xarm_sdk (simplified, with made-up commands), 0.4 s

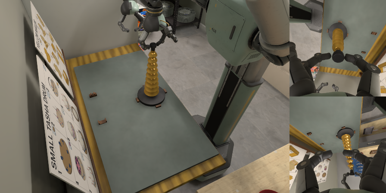R 476 -267 1157, 10 52 -85, -98 19 1, 24, tips 0 -22 129, 23 102 129, 0 20 130, -23 102 129. L 451 -36 1204, 0 0 -100, 98 20 0, 32, tips 0 26 129, 23 -102 129, 0 -24 131, -23 -102 129. Base. Camera 731 629 1680, -23 -63 -74, -94 34 0
right.set_servo_cartesian([475.9, -267.0, 1156.7, 179.5, 31.9, -101.3])
right.set_gripper_position(163)
right.move_thumb(0.0, -22.3, 129.0)
right.move_index(23.0, 102.4, 129.2)
right.move_middle(0.0, 19.7, 130.3)
right.move_ring(-23.0, 102.3, 129.1)
left.set_servo_cartesian([451.2, -36.0, 1204.0, 179.9, 0.0, 101.7])
left.set_gripper_position(215)
left.move_thumb(0.0, 26.0, 128.9)
left.move_index(23.0, -102.2, 129.0)
left.move_middle(0.0, -23.5, 130.7)
left.move_ring(-23.0, -102.2, 129.3)
base.move(0.0, 0.0, 0.0)

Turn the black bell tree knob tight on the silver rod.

right.set_servo_cartesian([476.5, -267.1, 1156.7, 179.5, 31.9, -101.3])
right.set_gripper_position(167)
right.move_thumb(0.0, -22.3, 129.1)
right.move_index(23.0, 102.8, 129.0)
right.move_middle(0.0, 19.8, 130.3)
right.move_ring(-23.0, 102.4, 129.0)
left.set_servo_cartesian([452.3, -37.0, 1203.8, 180.3, 0.0, 153.2])
left.set_gripper_position(214)
left.move_thumb(0.0, 26.2, 129.0)
left.move_index(23.0, -101.5, 129.7)
left.move_middle(0.0, -23.6, 130.6)
left.move_ring(-23.0, -101.6, 130.1)
base.move(0.1, 0.1, 0.0)
